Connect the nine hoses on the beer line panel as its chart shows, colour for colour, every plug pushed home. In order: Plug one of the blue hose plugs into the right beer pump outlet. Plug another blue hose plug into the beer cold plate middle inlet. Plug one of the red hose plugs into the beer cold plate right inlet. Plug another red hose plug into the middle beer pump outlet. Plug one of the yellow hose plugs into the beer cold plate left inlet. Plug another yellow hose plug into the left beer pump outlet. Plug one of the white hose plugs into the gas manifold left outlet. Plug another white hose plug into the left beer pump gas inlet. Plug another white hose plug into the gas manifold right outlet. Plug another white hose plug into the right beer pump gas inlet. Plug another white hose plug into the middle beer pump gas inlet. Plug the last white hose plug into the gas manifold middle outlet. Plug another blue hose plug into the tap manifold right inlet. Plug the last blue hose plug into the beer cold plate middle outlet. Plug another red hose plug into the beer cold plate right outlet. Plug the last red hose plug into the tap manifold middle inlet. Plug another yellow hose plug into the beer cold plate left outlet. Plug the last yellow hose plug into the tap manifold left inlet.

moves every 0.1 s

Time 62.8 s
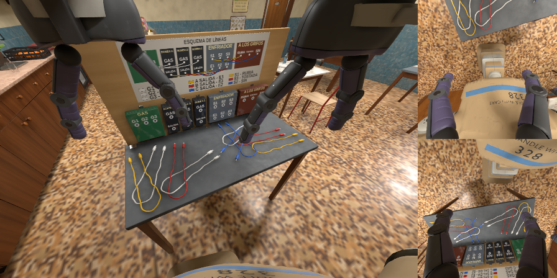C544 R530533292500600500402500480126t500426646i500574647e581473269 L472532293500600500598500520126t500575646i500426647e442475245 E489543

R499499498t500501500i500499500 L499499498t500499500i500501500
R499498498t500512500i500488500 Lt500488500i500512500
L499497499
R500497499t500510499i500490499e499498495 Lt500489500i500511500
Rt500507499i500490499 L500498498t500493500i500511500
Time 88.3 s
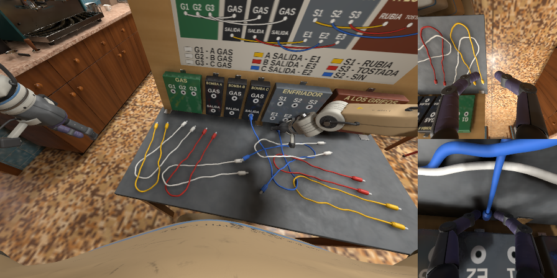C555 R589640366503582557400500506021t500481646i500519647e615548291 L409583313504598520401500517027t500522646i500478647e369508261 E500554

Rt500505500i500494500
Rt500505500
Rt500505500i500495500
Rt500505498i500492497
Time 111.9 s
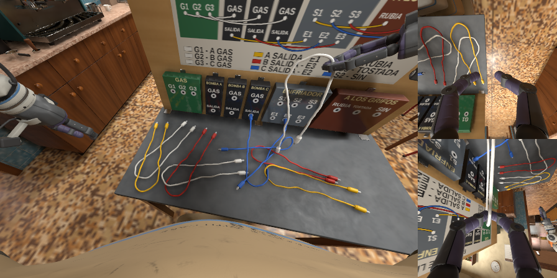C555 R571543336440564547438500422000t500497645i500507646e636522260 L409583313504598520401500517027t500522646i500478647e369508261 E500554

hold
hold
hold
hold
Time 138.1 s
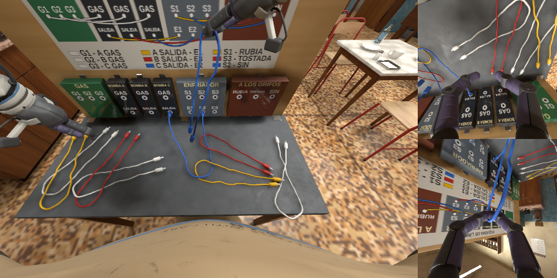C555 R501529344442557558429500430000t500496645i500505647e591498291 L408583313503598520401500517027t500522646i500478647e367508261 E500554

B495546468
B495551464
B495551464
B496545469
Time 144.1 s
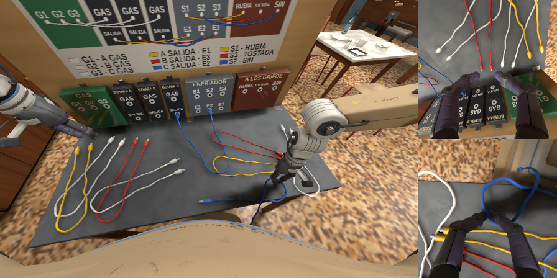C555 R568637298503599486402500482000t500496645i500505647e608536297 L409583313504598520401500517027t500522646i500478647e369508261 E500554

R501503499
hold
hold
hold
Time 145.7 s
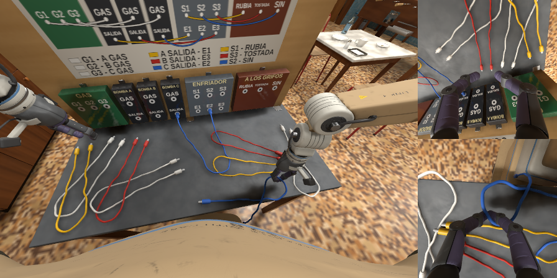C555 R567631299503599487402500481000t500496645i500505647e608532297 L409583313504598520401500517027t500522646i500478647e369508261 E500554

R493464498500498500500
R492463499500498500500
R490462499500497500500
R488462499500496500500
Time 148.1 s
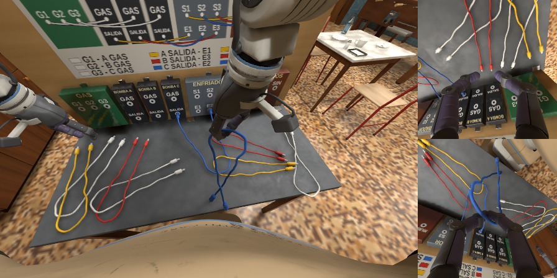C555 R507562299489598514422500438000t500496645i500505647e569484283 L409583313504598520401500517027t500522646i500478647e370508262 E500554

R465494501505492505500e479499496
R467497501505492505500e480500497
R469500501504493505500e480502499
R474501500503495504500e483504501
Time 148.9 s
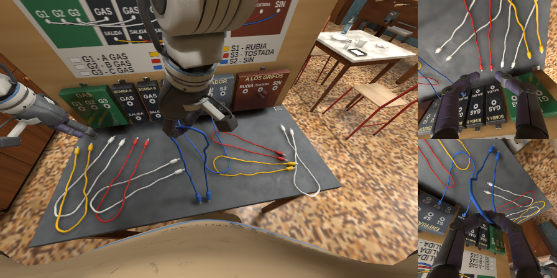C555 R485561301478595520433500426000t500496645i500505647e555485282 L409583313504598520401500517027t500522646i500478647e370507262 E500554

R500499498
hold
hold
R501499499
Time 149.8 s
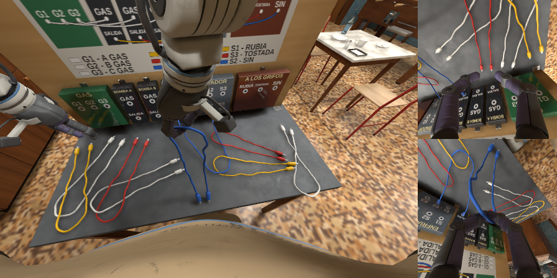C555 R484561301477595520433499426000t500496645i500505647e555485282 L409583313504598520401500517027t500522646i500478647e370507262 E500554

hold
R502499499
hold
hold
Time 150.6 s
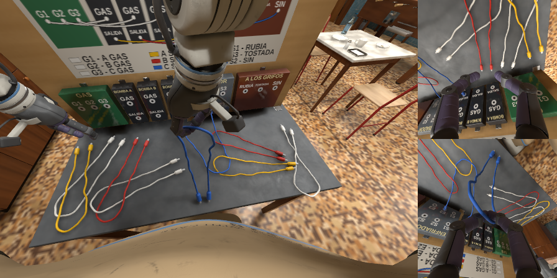C555 R490562302482597519426499433000t500496645i500505647e557485283 L409583313504598520401500517027t500522646i500478647e370507262 E500554

R530504503494513494500
R534505503493516494500
R536506503492517495500
R536507504492516495500
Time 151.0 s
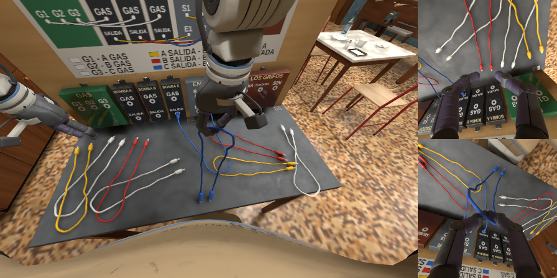C555 R505565304493599511413499451000t500496645i500505647e563486285 L409583313504598520401500517027t500522646i500478647e370507262 E500554

R536509503492515495500e516504506
R536511502493514496500e517505506
R535513502494513497500e519503504
R534516502494512498500e520504504
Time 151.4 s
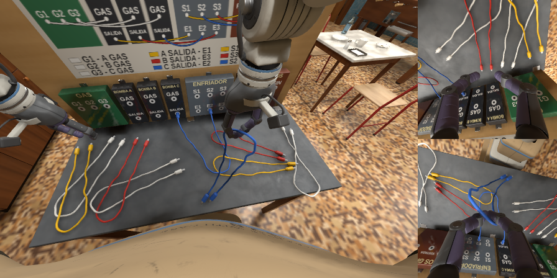C555 R518570305499600503405500467000t500496645i500505647e571488288 L409583313504598520401500517027t500522646i500478647e370508261 E500554

R534516502494512498500
R534517501494512498500
R533518501495512499500
R532519501495511499500
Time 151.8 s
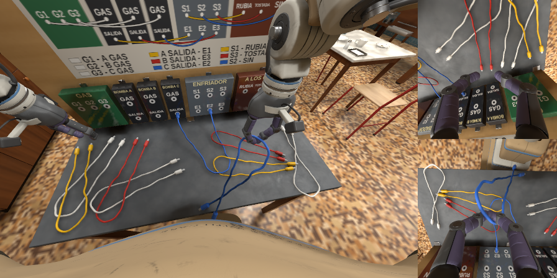C555 R531578306501600494401500484000t500496645i500505647e581493291 L409583313504598520401500517027t500522646i500478647e369508261 E500554

R531521501496510499500
R529523501497509499500
R527525500498508500500
R526526499499507500500
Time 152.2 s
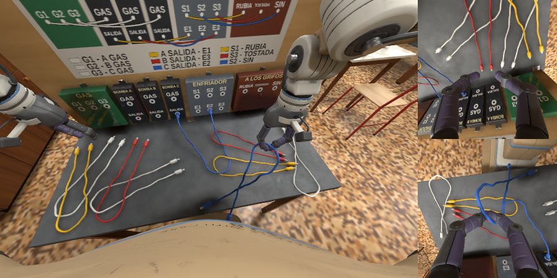C555 R544588306500599489400500499000t500496645i500505647e591500293 L409583313504598520401500517027t500522646i500478647e369508261 E500554

R525526499499506500500e518515502
R525527499499506500500e517517502
R525528499499507500500e519523503
R524528500500506500500
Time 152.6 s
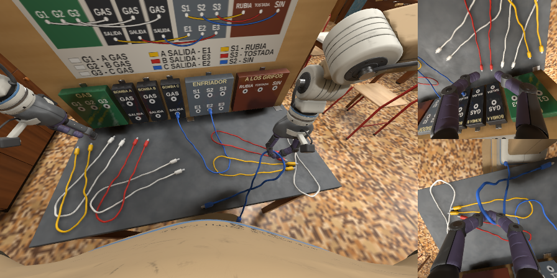C555 R555601307498599487400500509000t500496645i500505647e600508294 L409583313504598520401500517027t500522646i500478647e369508261 E500554

R523529500500505500500
R521530499500505500500
R519531498500505500500
R517531498500504500500
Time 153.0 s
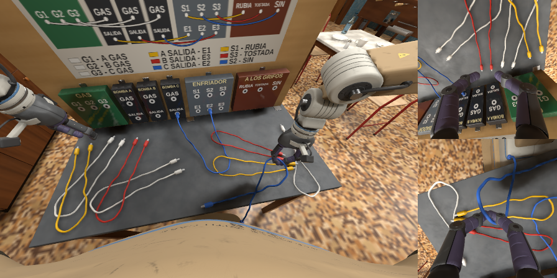C555 R563615306498599486401500516000t500496645i500505647e606518294 L409583313504598520401500517027t500522646i500478647e369508261 E500554

R516533498
R515532499501502500500
R514532498501502499500
R511530498501502500500
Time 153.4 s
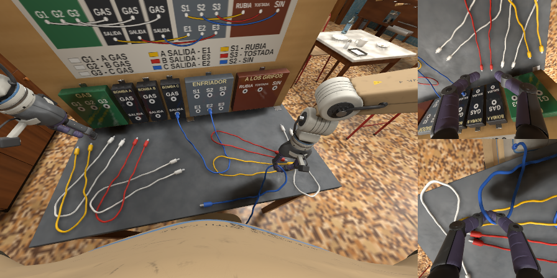C555 R569629306498599486402500519000t500496645i500505647e610527295 L409583313504598520401500517027t500522646i500478647e369508261 E500554

R508525498
R506519498501501500500
R503512499
R501507499e501511500
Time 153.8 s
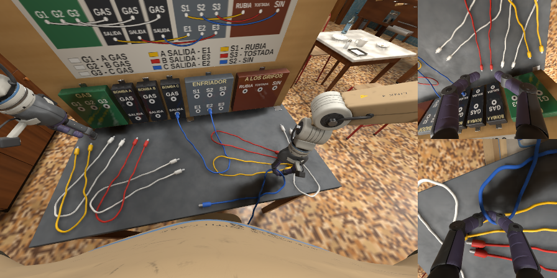C555 R571637306497599487402500520000t500496645i500505647e610534295 L409583313504598520401500517027t500522646i500478647e369508261 E500554

R501503499e503510499
R501501499e502507500
hold
hold
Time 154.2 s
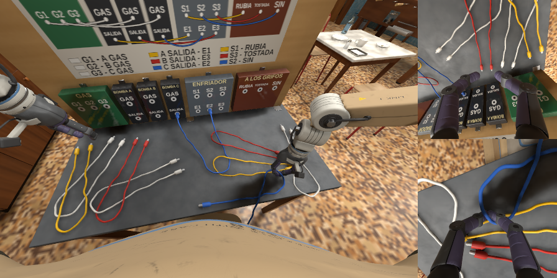C555 R571638306497599487402500520000t500496645i500505647e611537295 L409583313504598520401500517027t500522646i500478647e369508261 E500554

hold
hold
hold
R499499499
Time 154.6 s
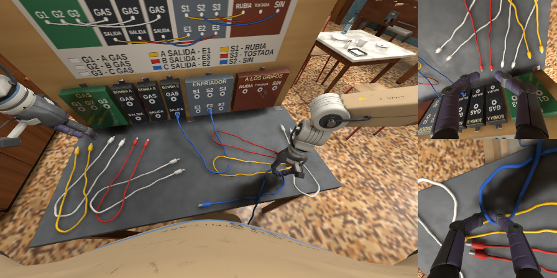C555 R571638306497599487402500520000t500496645i500505647e611537295 L409583313504598520401500517027t500522646i500478647e369508261 E500554

hold
hold
hold
R499492498500498500500
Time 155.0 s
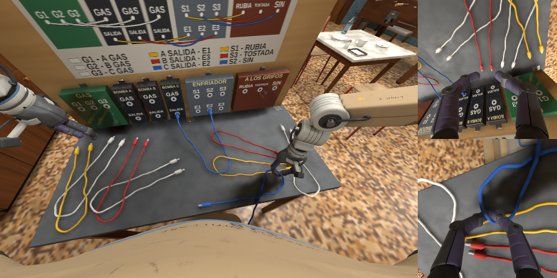C555 R571638306497599487402500520000t500496645i500505647e611537295 L409583313504598520401500517027t500522646i500478647e369508261 E500554

R497485498500496500500
R494477497500494500500
R492472496500493500500
R490464495499491500500
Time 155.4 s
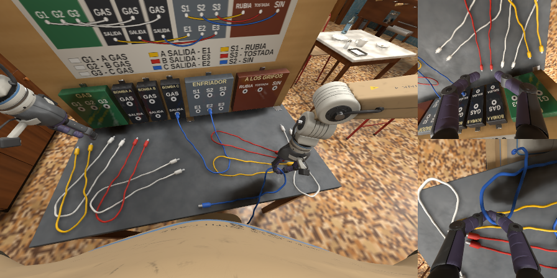C555 R568628305498599487401500511000t500496645i500505647e611531295 L409583313504598520401500517027t500522646i500478647e369508261 E500554

R487457495499488500500
R485455495500487500500
R483456494500488500500e486468500
R481458494500488500500e484466499
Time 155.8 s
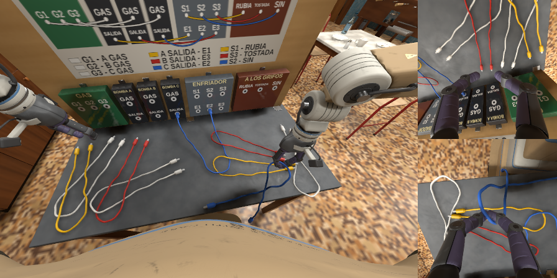C555 R561609303501599487400500493000t500496645i500505647e607519295 L409583313504598520401500517027t500522646i500478647e369508261 E500554

R479457495501487500500e479462497
R476458495502488500500e478465496
R474460495502488501500e478469495
R474462496502488501500
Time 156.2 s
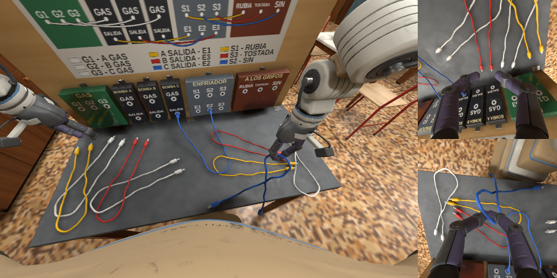C555 R551592302502600491403500475000t500496645i500505647e599504293 L409583313504598520401500517027t500522646i500478647e369508261 E500554

R473462496503488501500
R472462496504488502500
R471463496505488503500
R470464497506488503500
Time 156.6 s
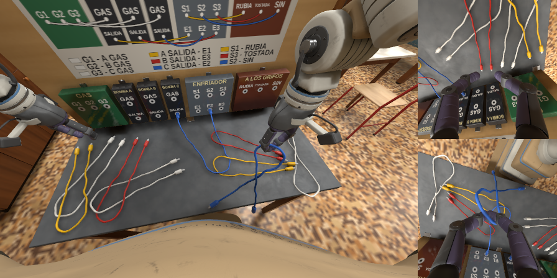C555 R540579301501600497408500460000t500496645i500505647e591494289 L409583313504598520401500517027t500522646i500478647e369508261 E500554

R468465499507488504500
R468468500509488506500
R468469500510487507500e489484486
R467469501511487508500e491485486
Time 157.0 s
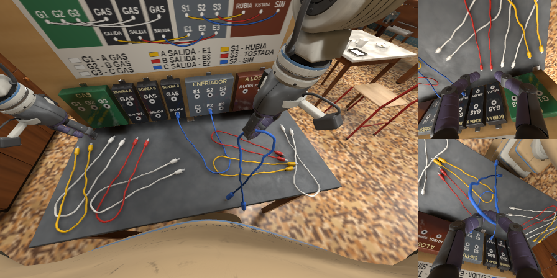C555 R524563301492599511419500442000t500496645i500505647e584486283 L409583313504598520401500517027t500522646i500478647e369508261 E500554

R468470503511487509500e495489489
R469468506513486511500
R474467509513486513500
R482466515514487516500
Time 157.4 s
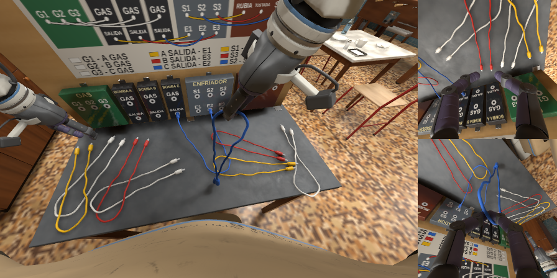C555 R511550305472593525432500427000t500496645i500505647e584482279 L409583313504598520401500517027t500522646i500478647e370508262 E500554

R491466522514487517500
R505472529513488516500
R517480533510490514500
R526488535507493510500
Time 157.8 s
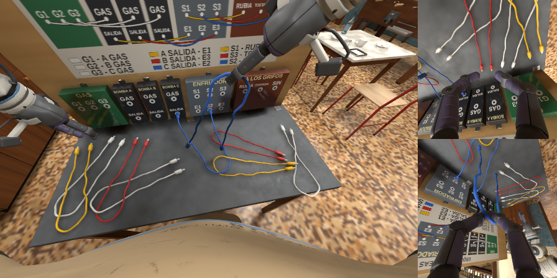C555 R513539319449579533445500417000t500496645i500505647e599488279 L409583313504598520401500517027t500522646i500478647e369508261 E500554

R531494535505496508500
R532498533504497506500
R533500533503497504500
R534501533503497504500
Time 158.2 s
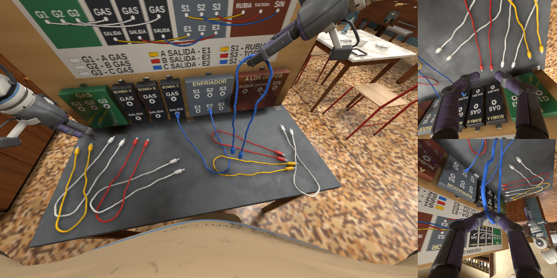C555 R524538332442574534449499414000t500496645i500505647e611498279 L409583313504598520401500517027t500522646i500478647e369508261 E500554

R534502533503498504500
R533503533503498504500
R532504534503498504500
R530507533503497505500
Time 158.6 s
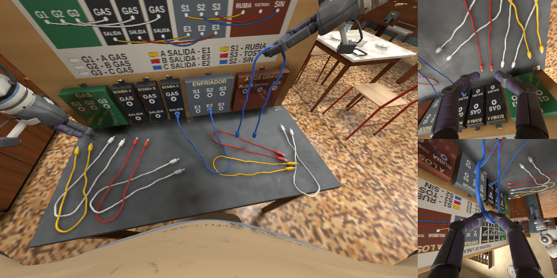C555 R539540349435568534453499412000t500496645i500505647e617505280 L409583313504598520401500517027t500522646i500478647e369508261 E500554

R530509534503497505500
R529512534503498504500
R527514533503498504500
R524515530503498504500
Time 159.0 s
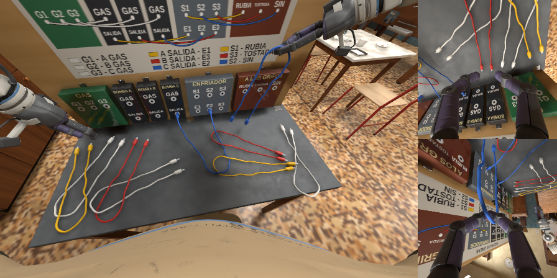C555 R551546363429562533457499410000t500496645i500505647e617511283 L409583313504598520401500517027t500522646i500478647e369508261 E500554

R523514528503498504500
R518511522502499503500
R514509517502499503500
R509505511
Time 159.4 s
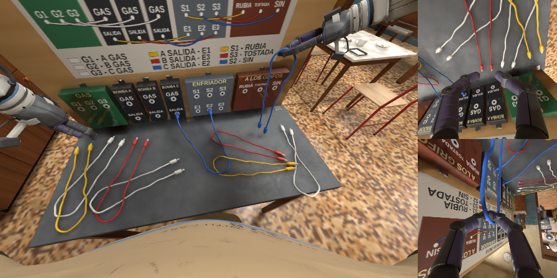C555 R558551373425558533460500408000t500496645i500505647e613515289 L409583313504598520401500517027t500522646i500478647e369508261 E500554

R505502506
R502500502
hold
hold
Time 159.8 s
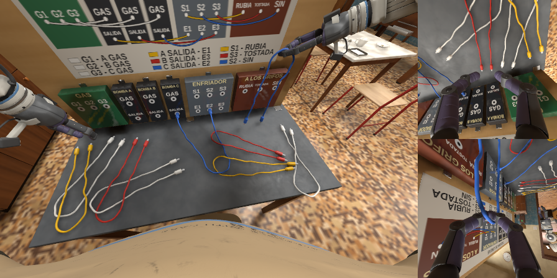C555 R559552374425558533460500409000t500496645i500505647e611516290 L409583313504598520401500517027t500522646i500478647e369508261 E500554

hold
hold
R500504497
R500510495499500498500
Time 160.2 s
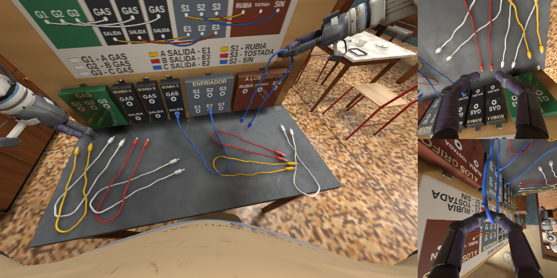C555 R559553374426558533459500409000t500496645i500505647e612516290 L409583313504598520401500517027t500522646i500478647e369508261 E500554

R500515490498499496500
R500516483497498493500
R502515474496497491500
R504514466495496489500
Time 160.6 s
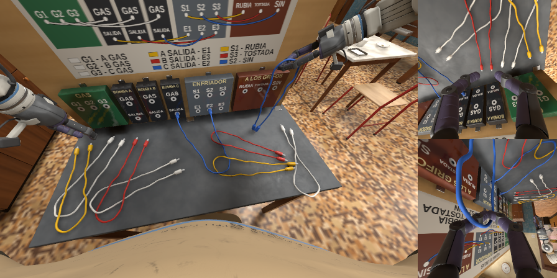C555 R560561366432567528462500407000t500496645i500505647e614516288 L409583313504598520401500517027t500522646i500478647e369508261 E500554

R505512461495495488500e507486487
R504511460495495487500
R504512460495496488500
R504515461495496488500
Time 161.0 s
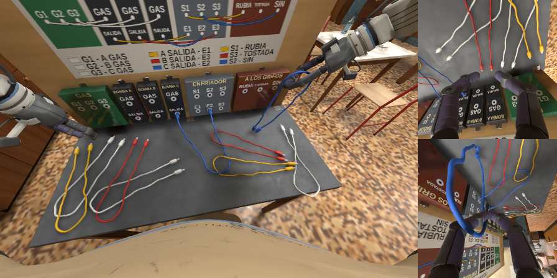C555 R562566352442579521467500406000t500496645i500505647e619511281 L409583313504598520401500517027t500522646i500478647e369508261 E500554

R504518462496496489500
R504520463496496489500
R504521464496496490500
R503521465496497490500
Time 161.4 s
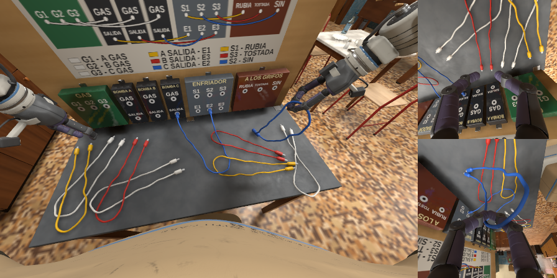C555 R564576334455589513473500404000t500496645i500505647e623511277 L409583313504598520401500517027t500522646i500478647e369508261 E500554

R503523465497497490500e503499495
R504525466497497490500
R504528469497498491500
R503529472497498492500
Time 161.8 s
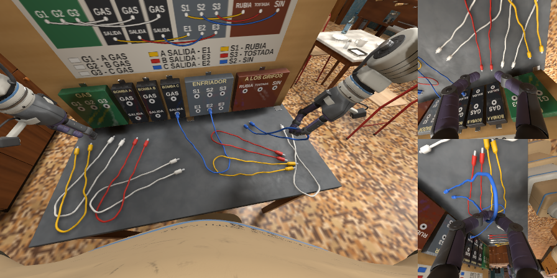C555 R566588321468594508476500403000t500496645i500505647e625512275 L409583313504598520401500517027t500522646i500478647e369508261 E500554

R502532473498498493500
R502533475498498494500
R502533476498499494500
R502534477499499494500e496508510
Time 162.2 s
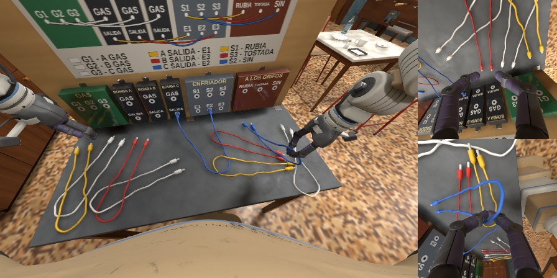C555 R567603310477597505478500402000t500496645i500505647e625516277 L409583313504598520401500517027t500522646i500478647e369508261 E500554

R501535479499499495500
R501536481499499495500
R501537484499499496500e498526513
R501538487500500497500
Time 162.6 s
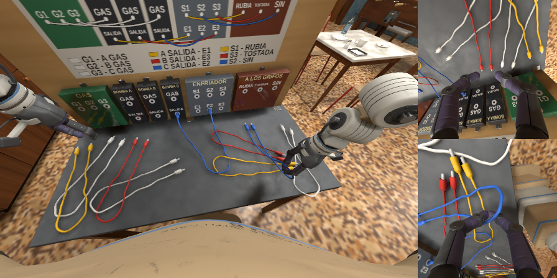C555 R567619303483599503479499402000t500496645i500505647e623523282 L409583313504598520401500517027t500522646i500478647e369508261 E500554

R502536490500500498500
R501533492e497529507
R500528493500500499500
R501521494
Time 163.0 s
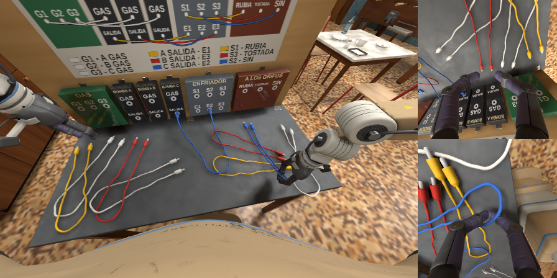C555 R568633300486599502479499402000t500496645i500505647e622534285 L409583313504598520401500517027t500522646i500478647e369508261 E500554

R501514496
R500508498
R500504499
R500501499
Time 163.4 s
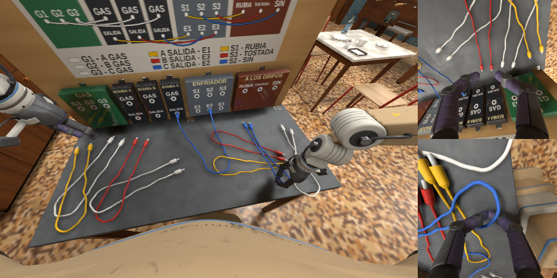C555 R568636300486599502479499402000t500496645i500505647e622538286 L409583313504598520401500517027t500522646i500478647e369508261 E500554

hold
hold
Ri500460469
Rt500516490i500472481
Rt500493498i500500495
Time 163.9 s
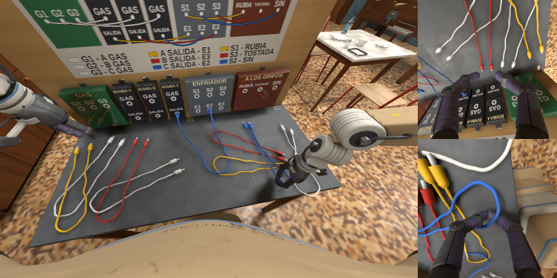C555 R568637300485599503479500402000t500495645i500505646e622538286 L409583313504598520401500517027t500522646i500478647e369508261 E500554

Rt500477501i500521500
Rt500478501i500524501
Rt500483502
hold
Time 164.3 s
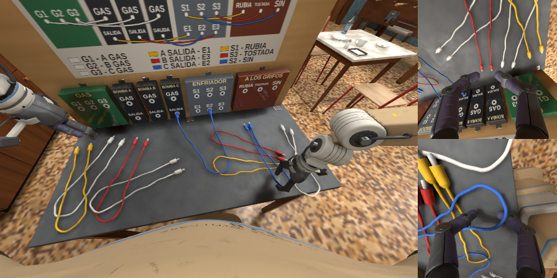C555 R568637300485599503479500402038t500472646i500527646e622538286 L409583313504598520401500517027t500522646i500478647e369508261 E500554

hold
Rt500499500
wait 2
R500498499
hold
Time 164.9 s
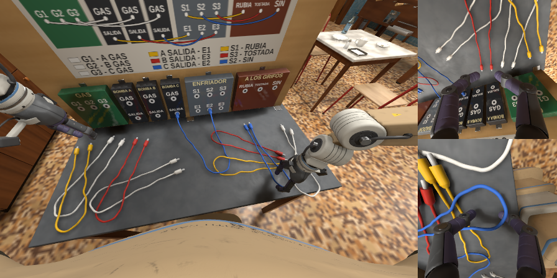C555 R568636300485599503479500402041t500471646i500529646e622538286 L409583313504598520401500517027t500522646i500478647e369508261 E500554

hold
R501498499
R501494499
R500490499
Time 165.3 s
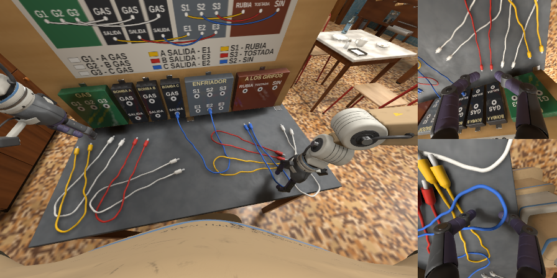C555 R568636300485599503479500402041t500471646i500529646e622537286 L409583313504598520401500517027t500522646i500478647e369508261 E500554

R500485499
R500481499500501499500
R499477500500505499500
R498474500500509500500
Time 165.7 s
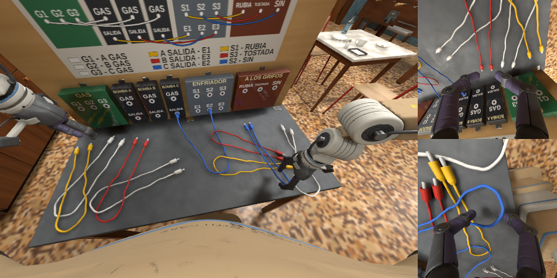C555 R568628300486599503476500403041t500471646i500529646e623533285 L409583313504598520401500517027t500522646i500478647e369508261 E500554

R498475501500511500500
R498480501500511499500
R497486500500509499500
R498490500500507500500
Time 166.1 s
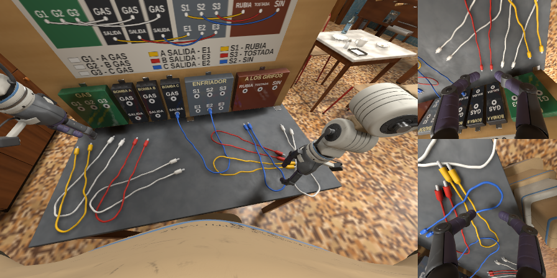C555 R567620301488599506461501408041t500471646i500529646e622528285 L409583313504598520401500517027t500522646i500478647e369508261 E500554

R500493500500504500500
R500496500
hold
hold
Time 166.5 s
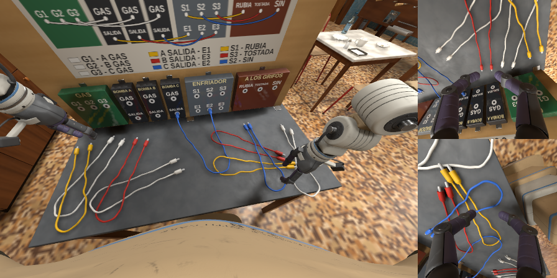C555 R566618301488599506458501409041t500471646i500529646e622527285 L409583313504598520401500517027t500522646i500478647e369508261 E500554

hold
R500489498500501500500t500505500i500495500 L503506504501500500500
R500476498 L507515510502500500500
R501463499500502500500t500505500i500495500e500475491 L510524517503499499500
